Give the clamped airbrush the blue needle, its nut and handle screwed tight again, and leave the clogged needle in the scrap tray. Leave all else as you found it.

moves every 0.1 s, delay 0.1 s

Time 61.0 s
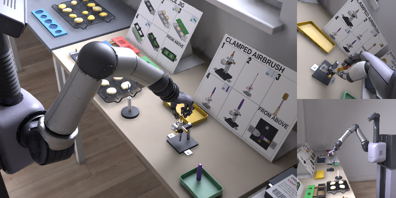C537 R525707501499600500597501524015t512526604i520553605m505553605r492534555e463617453

R499500502500565499500e490514552
R498500502500565499500
R498500502500565500500
R498500501500565500500e515530536
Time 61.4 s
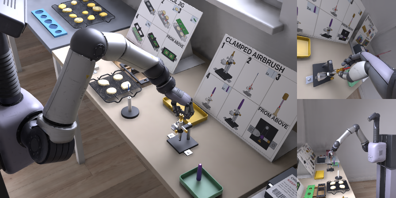C537 R526707501500600500585500448015t512526604i520553605m505553605r492534555e461623470

R498500501500565501500
R499500500500565501500
R499500500499561501500t500504500i500495500m500495500
R499499500499549500500
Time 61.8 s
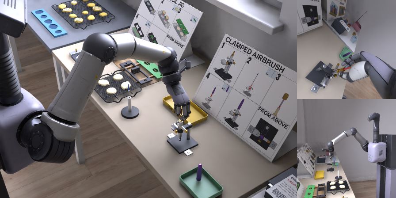C537 R526707502500600501524501403015t512526604i520553605m505553605r492534555e469634479

R498499500499534500500t500504500i500495500m500495500
R498499499500518500500t500504500i500494500m500495500
R498499499500508500500t500504500i500495500m500495500
R499499500t500499500i500494500m500497500
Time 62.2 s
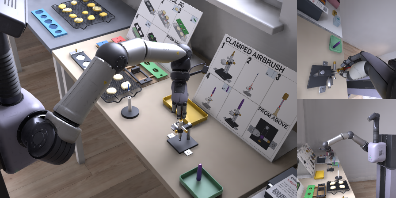C537 R526707502500600500485500401005t512530605i520547606m505548606r492534555e473640481

Rt501504499i499498499m500498499
Rt501509497i498497498m500497498r500500498
Rt501510497m500497497
R499499500500489500500t501506498i499499499m500498498r500500497e497493496
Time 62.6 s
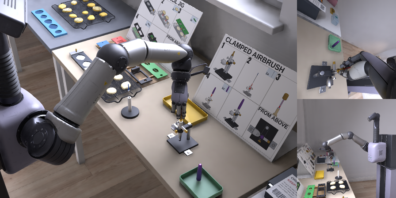C537 R526707502500600500484500401003t513531604i520545606m505547606r492534554e473640481

R499499500500474500500
R499498500500456500500t500504499i500497499r500500498
R499498500500443499500r500500498
R498498500500435499500t500505498r500500498e473462477
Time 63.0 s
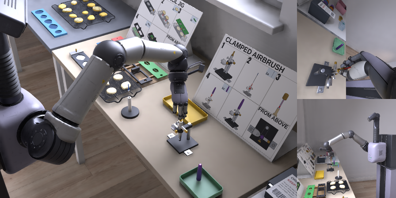C537 R526707502500600500518500402003t513531604i520546605m505547605r492534552e467633479

R498498500500432500500t500507498m500497499r500500498
R498499499500431500500t500508497r500501498
R498499499500430500500e489471459
R498499500500430500500r500501498
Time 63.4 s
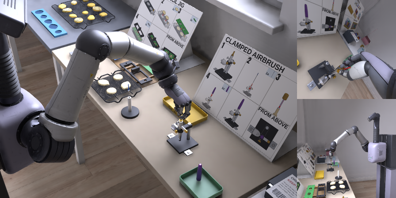C537 R526707502500600500583500445003t513530604i520545605m505546605r492534549e460621467

R498499500500430500500e508483447
R498499499500431500500
R498499499501432500500i499497499r500501499
R499499499501435500500
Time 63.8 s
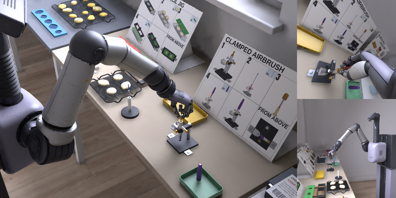C537 R525707502500600499597500525002t513532604i520546606m505547605r492535548e466617448

R499499500501439500500
R500499500501443500500
R500499500500444500500e554583429
R500499500501444500500t501506499m500495498
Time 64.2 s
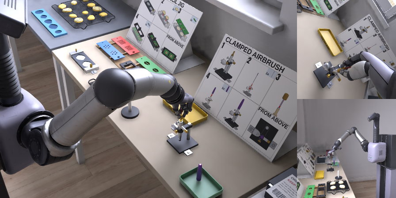C537 R525707502499600499556501583002t512532604i520545605m505548605r492536547e486636418

R500499499501442500500
R500499498501439500500
R500499499501435500500
R500499499501432500500
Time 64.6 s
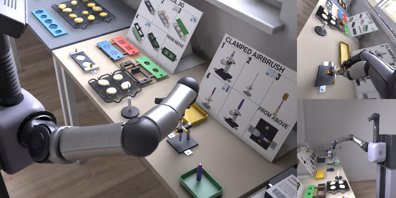C537 R525707501500600499491501600002t513531604i520545605m505547605r492536547e495654416

R500499500501433500500t500503499i499498499m500497499
R499499500502439500500t500499500i500499500m500499500
R498499501501460500500t500498500i500501500m500501500
R498500500501494500500t500497500i500502500m500503500
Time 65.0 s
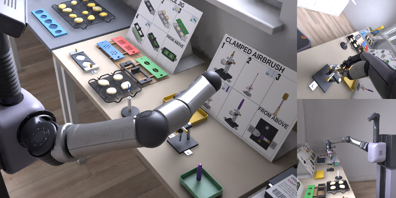C537 R526707501500600500425500566004t513531604i520547606m505548606r492536547e500657432

R498500499500527500500t500496500i500503500m500504500
R498499499500549500500t500495500i500506500m500505500r500499502e491496455
R498498500500560500500t500497500r500499504
R498498501500564500500r500499504
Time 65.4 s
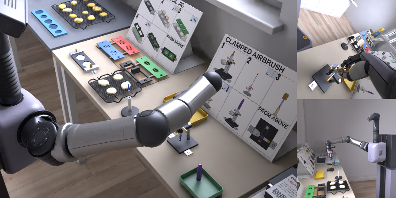C537 R526707501500600499448501585013t513526604i520551606m505552606r492535548e497656421

R497498502501563500500r500499505e481482465
R497498502502561500500r500499504
R497499503502558500500r500499504e474450503
R498499502501556500500
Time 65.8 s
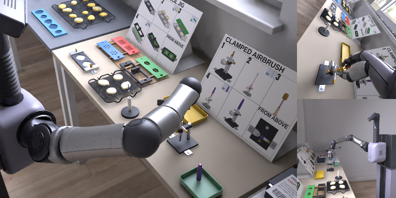C537 R525707501500600499520501598015t513526604i520553606m505554606r492534554e491646414

R499498501501556500500e454422552
R500498499501557500500
R500498499501558500500
R500498500501560499500
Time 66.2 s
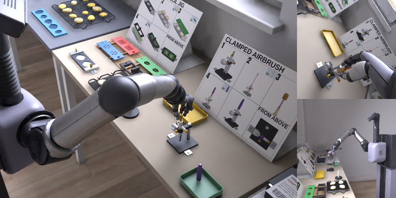C537 R525708501499600499576501565015t513526604i520553606m505554606r492533556e474621435

R500498501500563499500
R500499502500565499500
R500499502500566499500
R499499502500565499500e493517549
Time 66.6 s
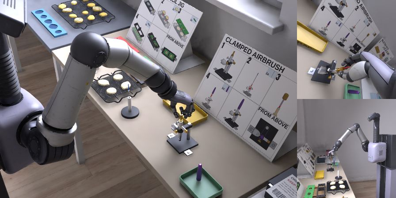C537 R526707501500600500600500496015t513526604i520553606m505554606r492533556e460618461

R498500502500565500500
R498500501500565500500
R499500501500565500500e517532534
R499500501500565500500
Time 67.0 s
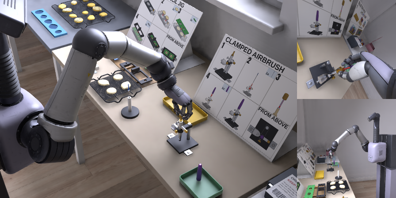C537 R526707502500600501568500427015t513526604i520553606m505554606r492533556e462626475

R499500500500565501500
R499500500499557501500t500505500i500494500m500494500
R498499500499543501500
R498499499499527500500i500493499m500494499
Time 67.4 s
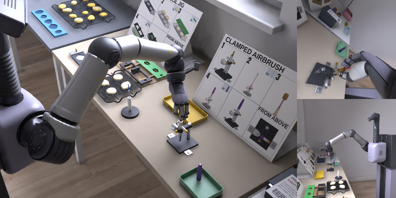C537 R526707502500600500501500400011t513528605i520551606m505551606r492533556e471638481

R498499499500514500500t500504500i499493499m500494499
Rm500499499
R499499500500501500500t500504498i499499499m500498499
Rt501509497i499498499m500497498r500500498
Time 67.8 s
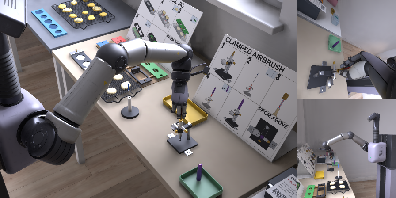C537 R526707502500600500484500401004t513529605i520545606m505548606r492533556e473640481

Rt500506498i499499499m500497499
R499499500500497500500t500506498i500498499r500500497e501497497
R499499500500484500500e494489496
R499499500500467500500r500500498
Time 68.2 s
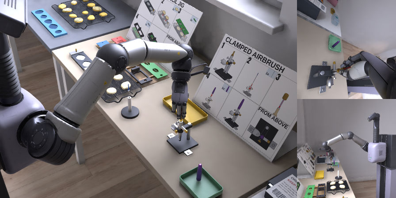C537 R526707502500600500486500401003t513531604i520546605m505548606r492534553e472639481

R498498500500450499500
R498498500500439499500m500496499r500500498e472464482
R498498500500433500500t500506498i499497499m500496498
R498499499500431500500t500507498r500501498
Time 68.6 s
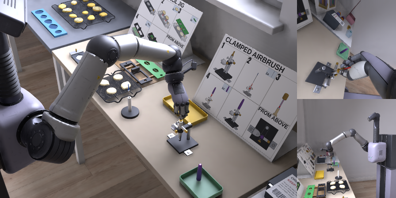C537 R526707502500600500543500410003t513531604i520545605m505547606r492534551e464628476

R498499500500431500500t501508497r500501498e484468462
R498498500500431500500t501509497
R498499500500430500500t500509497r500501498
R498499499500430500500e512485445
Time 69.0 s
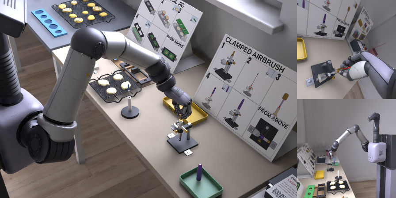C537 R526707502500600500596500471003t514531604i520545605m505546605r492535549e460618463

R498499499501432500500
R498499499501435500500
R499499499501439500500t499507498i499496499r499501499
R499499500501442500500
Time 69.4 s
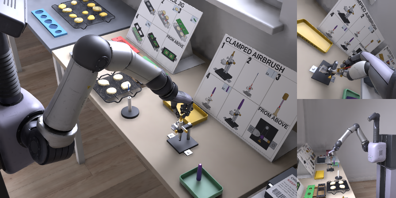C537 R525707502500600499587501549003t513532604i520546605m505548605r492535548e472619438

R499499501501443500500
R500499500501443500500e553587434
R500499499501442500500
R501499498500440500500
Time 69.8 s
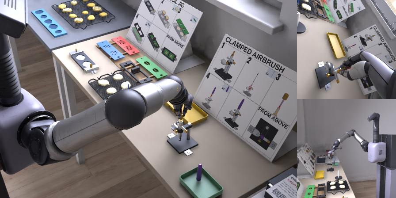C537 R525707502500600499536501593003t512531604i520543605m505548605r491536547e490645414

R501499498500437501500t502509497i500500499m499495498
R501499499501434501500
R500499499501432501500t502507498i499498499m500496498
R500499500502435501500t500502499i499498500m500498499
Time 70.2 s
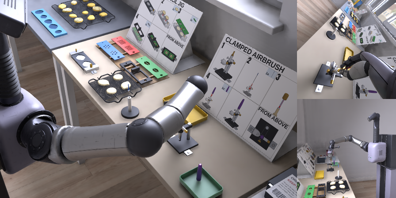C537 R526707501500600498463502593002t514532604i520546605m505548605r491536547e498655422

R499499501501444501500t498498500i500499500m501500500
R498499501501473500500t498496501i500500499m501502500
R498499500500508500500t498496501i500502500m501503500
R498499499500538499500t499495500i500504500m500505500e494498463
